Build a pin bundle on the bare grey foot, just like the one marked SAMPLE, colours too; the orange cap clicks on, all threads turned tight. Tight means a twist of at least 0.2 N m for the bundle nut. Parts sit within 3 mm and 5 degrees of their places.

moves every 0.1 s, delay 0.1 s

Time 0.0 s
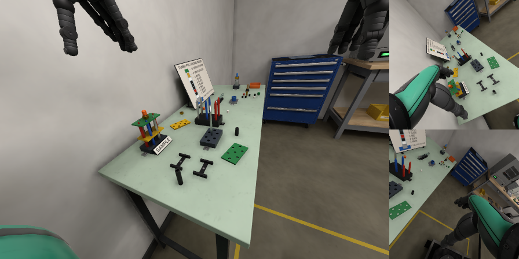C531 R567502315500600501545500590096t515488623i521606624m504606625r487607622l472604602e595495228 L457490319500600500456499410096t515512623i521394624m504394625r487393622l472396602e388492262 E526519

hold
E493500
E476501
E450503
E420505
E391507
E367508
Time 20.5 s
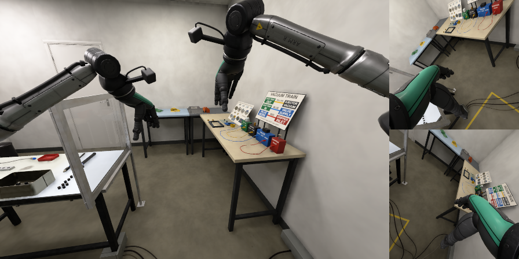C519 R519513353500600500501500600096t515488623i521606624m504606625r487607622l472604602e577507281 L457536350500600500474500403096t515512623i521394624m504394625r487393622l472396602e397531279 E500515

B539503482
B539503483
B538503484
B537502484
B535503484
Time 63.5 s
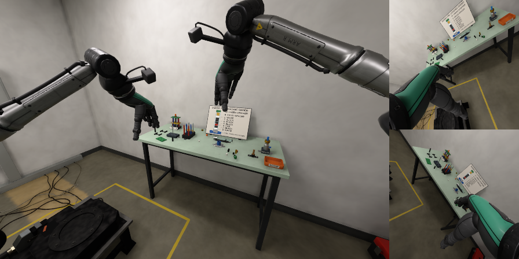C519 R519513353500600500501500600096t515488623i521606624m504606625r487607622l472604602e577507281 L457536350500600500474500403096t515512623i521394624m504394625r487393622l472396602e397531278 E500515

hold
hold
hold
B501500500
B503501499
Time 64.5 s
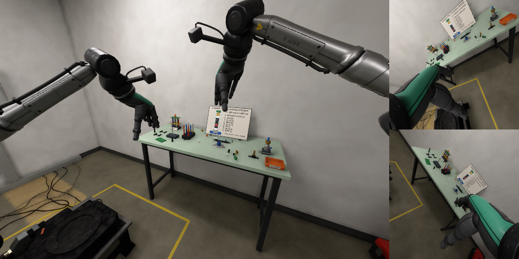C519 R519513353500600500501500600096t515488623i521606624m504606625r487607622l472604602e577507281 L457535350500600500474500403096t515512623i521394624m504394625r487393622l472396602e397531279 E500515

B514504496
B516504495
B518505495
B519506494
B521506494
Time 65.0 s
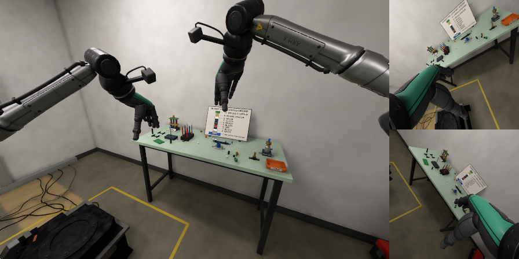C519 R519513353500600500501500600096t515488623i521606624m504606625r487607622l472604602e577507281 L457535350500600500474500403096t515512623i521394624m504394625r487393622l472396602e397531279 E500515

B523506494
B524507493
B526507492
B528508492
B529508492
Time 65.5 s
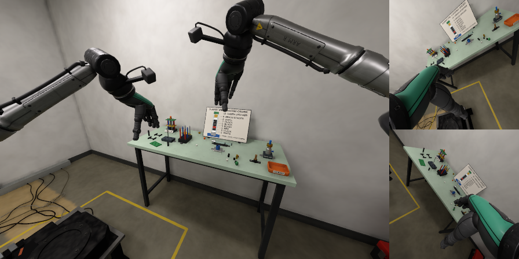C519 R519513353500600500501500600096t515488623i521606624m504606625r487607622l472604602e577507281 L457535350500600500474500403096t515512623i521394624m504394625r487393622l472396602e397531279 E500515

B530509492
B532509491
B533509490
B534509490
B535510490
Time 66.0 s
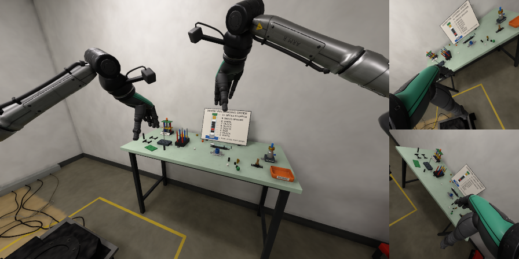C519 R519513353500600500501500600096t515488623i521606624m504606625r487607622l472604602e577507281 L457535350500600500474500403096t515512623i521394624m504394625r487393622l472396602e397531279 E500515

B536510490
B538510490
B539511489
B539511489
B540511489
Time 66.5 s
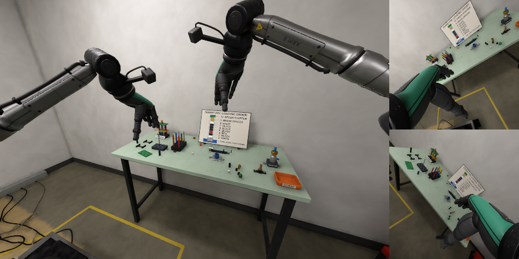C519 R519513353500600500501500600096t515488623i521606624m504606625r487607622l472604602e576507283 L457535350500600500474500403096t515512623i521394624m504394625r487393622l472396602e396531281 E500515

B541511488
B541512488
B542512488
B543511488
B543511488
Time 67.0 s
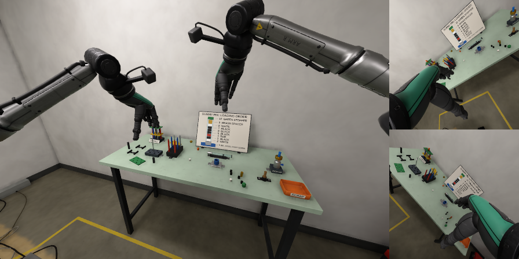C519 R519513353500600500501500600096t515488623i521606624m504606625r487607622l472604602e577507281 L457535350500600500474500403096t515512623i521394624m504394625r487393622l472396602e397531279 E500515

B543512488
B543512487
B543512487
B544512488
B544512488
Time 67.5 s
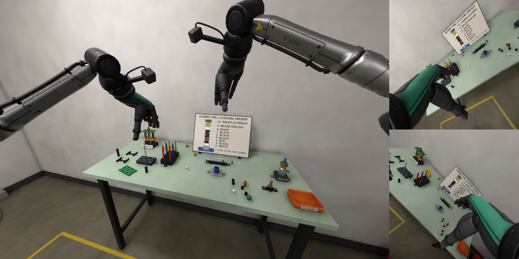C519 R519513353500600500501500600096t515488623i521606624m504606625r487607622l472604602e577507281 L457535350500600500474500403096t515512623i521394624m504394625r487393622l472396602e397531279 E500515

B543512488
B543512488
B543512488
B542512488
B542512488
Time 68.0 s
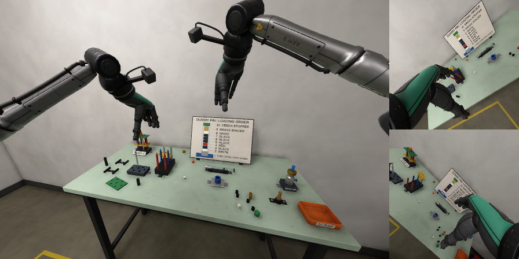C519 R519513353500600500501500600096t515488623i521606624m504606625r487607622l472604602e577507281 L457535350500600500474500403096t515512623i521394624m504394625r487393622l472396602e397531279 E500515

B542511488
B541511488
B540511489
B539511489
B538510489
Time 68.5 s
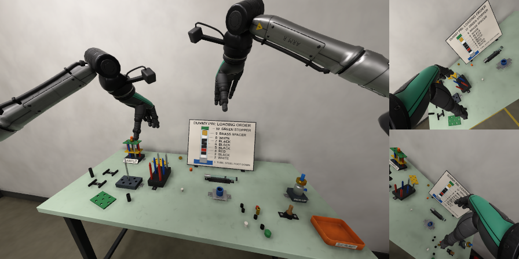C519 R519513353500600500501500600096t515488623i521606624m504606625r487607622l472604602e576507282 L457536350500600500474500403096t515512623i521394624m504394625r487393622l472396602e396531281 E500515

B537510489
B536510490
B535510490
B534510490
B533509491
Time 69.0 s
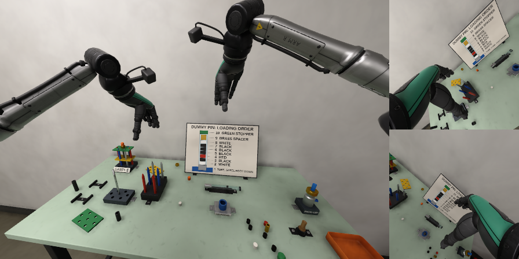C519 R519513353500600500501500600096t515488623i521606624m504606625r487607622l472604602e577507281 L457536350500600500474500403096t515512623i521394624m504394625r487393622l472396602e397531279 E500515

B532509491
B531508491
B529508492
B527508493
B525508493
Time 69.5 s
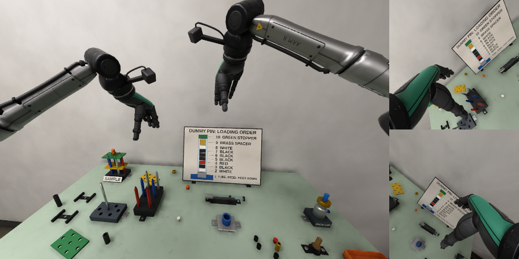C519 R519513353500600500501500600096t515488623i521606624m504606625r487607622l472604602e577507281 L457536350500600500474500403096t515512623i521394624m504394625r487393622l472396602e397531278 E500515

B524507493
B523506493
B521505494
B519505495
B517505495
